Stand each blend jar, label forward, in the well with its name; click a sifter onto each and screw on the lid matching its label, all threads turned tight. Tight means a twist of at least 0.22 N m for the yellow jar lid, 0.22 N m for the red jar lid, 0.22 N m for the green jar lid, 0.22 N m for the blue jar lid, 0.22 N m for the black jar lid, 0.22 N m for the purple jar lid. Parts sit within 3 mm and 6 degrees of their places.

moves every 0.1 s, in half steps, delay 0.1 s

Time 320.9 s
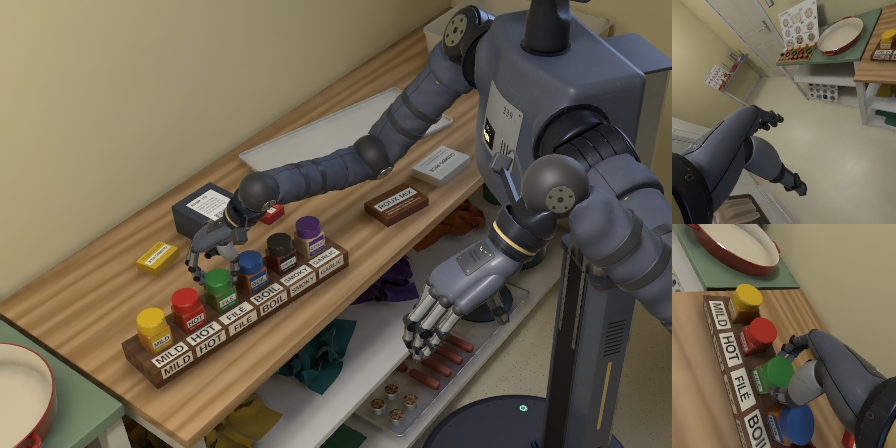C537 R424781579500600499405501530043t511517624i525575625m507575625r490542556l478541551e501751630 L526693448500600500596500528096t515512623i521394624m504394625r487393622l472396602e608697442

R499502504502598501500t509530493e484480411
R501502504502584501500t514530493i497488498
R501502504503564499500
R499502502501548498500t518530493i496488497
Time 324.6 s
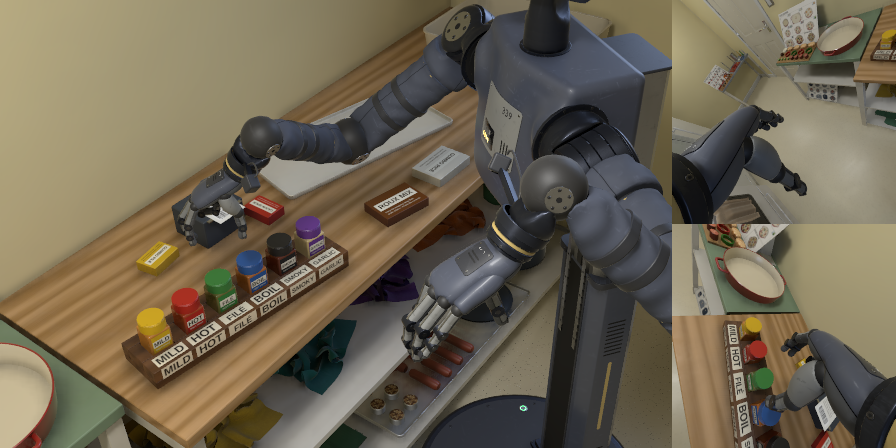C537 R428751574500600501400500494075t515501624i523592625m506592625r490540566l478539560e491742635 L526693448500600500596500528096t515512623i521394624m504394625r487393622l472396602e608697442

hold
hold
hold
hold
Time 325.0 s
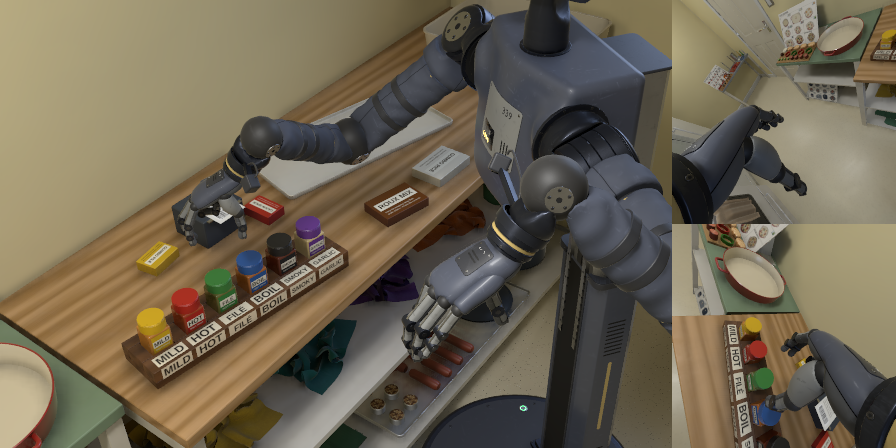C537 R429751574500600501400500495075t515501624i523592625m506592625r490540566l478539560e491742635 L526693448500600500596500528096t515512623i521394624m504394625r487393622l472396602e608697442

hold
hold
hold
hold
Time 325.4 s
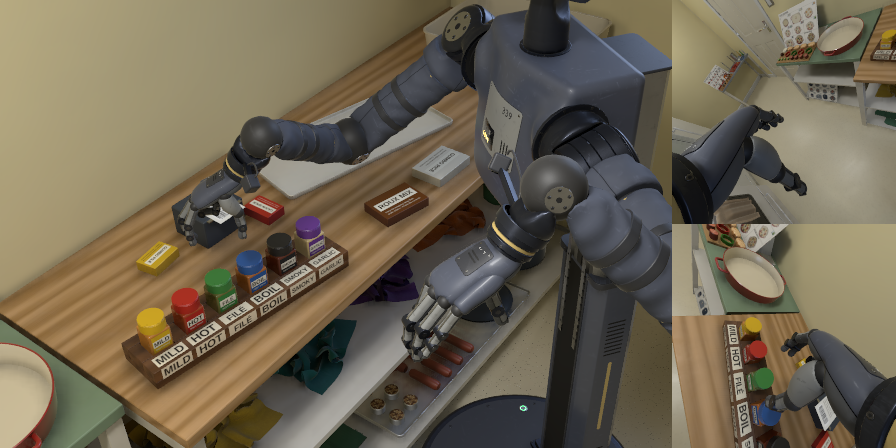C537 R429751574500600501400500495075t515501624i523592625m506592625r490540566l478539560e491742635 L526693448500600500596500528096t515512623i521394624m504394625r487393622l472396602e608697442

done
